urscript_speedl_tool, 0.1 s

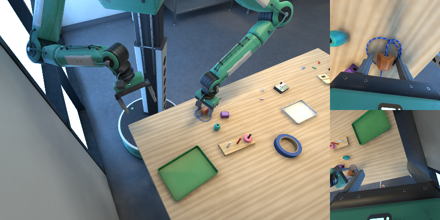R -98 583 463, 33 91 -27, -92 24 -31, 110. L 211 797 591, 4 100 -3, -68 5 73, 60. Camera 816, 0 80 60, 100 0 0

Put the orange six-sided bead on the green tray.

speedl(in_tool([-0.002, -0.009, 0.001, 0.00, 0.02, -0.05]), a=5) # right
rq_move(0) # right
speedl(in_tool([-0.001, -0.004, 0.001, 0.00, 0.00, 0.00]), a=5) # left
rq_move(115) # left
